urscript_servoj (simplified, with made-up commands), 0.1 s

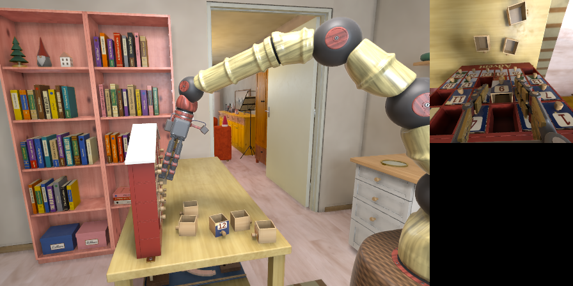R joints 35 23 16 70 14 56 -41, 668 -387 214, 33 0 -94, 1 100 0, 66. Torso joints 62. Base. Camera 650 369 448, -19 -96 -19, -98 20 -2
servoj([0.6181, 0.3960, 0.2809, 1.2236, 0.2359, 0.9701, -0.7135])
rq_move(128)
set_torso([0.062])
set_base([0.000, 0.000, 0.0000])

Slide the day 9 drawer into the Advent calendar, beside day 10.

servoj([0.6185, 0.3949, 0.2818, 1.2251, 0.2363, 0.9688, -0.7138])
rq_move(116)
set_base([0.000, 0.000, 0.0002])
